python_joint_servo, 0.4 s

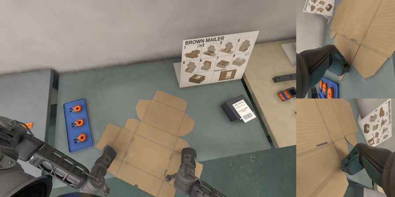R joints 22 45 -91 112 -19 -76 63, 297 -183 797, 9 -45 -89, 92 37 -10, 0, tips 13 37 124, 22 45 124, 4 48 125, -12 47 122. L joints 5 51 -99 119 -36 -90 81, 120 227 797, 1 46 -89, -97 21 9, 0, tips 13 -39 124, 21 -47 124, 4 -49 125, -13 -51 122. Torso joints 501. Base. Head 26 69. Camera 210 24 1639, 33 16 -93, 44 -90 0
right.servo_j([0.380, 0.790, -1.587, 1.961, -0.324, -1.331, 1.092])
right.gripper.move(0.000)
right.move_thumb(0.013, 0.037, 0.124)
right.move_index(0.022, 0.045, 0.124)
right.move_middle(0.004, 0.048, 0.125)
right.move_ring(-0.012, 0.047, 0.122)
left.servo_j([0.091, 0.898, -1.731, 2.081, -0.636, -1.567, 1.419])
left.gripper.move(0.000)
left.move_thumb(0.013, -0.039, 0.124)
left.move_index(0.021, -0.047, 0.124)
left.move_middle(0.004, -0.049, 0.125)
left.move_ring(-0.013, -0.051, 0.122)
torso.move(0.501)
base.move(0.000, 0.000, 0.000)
head.move(0.452, 1.199)

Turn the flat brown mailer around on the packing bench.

right.servo_j([0.275, 0.811, -1.662, 2.023, -0.474, -1.377, 1.124])
right.move_thumb(0.013, 0.040, 0.123)
right.move_index(0.023, 0.049, 0.124)
right.move_middle(0.004, 0.047, 0.125)
right.move_ring(-0.012, 0.047, 0.121)
left.servo_j([0.171, 0.984, -1.577, 2.082, -0.431, -1.477, 1.424])
left.move_thumb(0.014, -0.043, 0.123)
left.move_index(0.022, -0.051, 0.125)
left.move_ring(-0.013, -0.051, 0.121)
